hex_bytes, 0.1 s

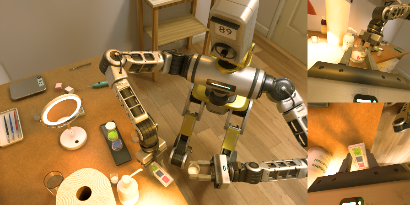R 8 914 475, 17 97 -18, 73 0 68, 41. L 137 839 429, -100 0 5, 5 0 100, 39. Base. Camera 1706, 0 75 67, 100 0 0

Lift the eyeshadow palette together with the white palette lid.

7EC87E7227CF7FE732B70800800800800800800FCF800800800
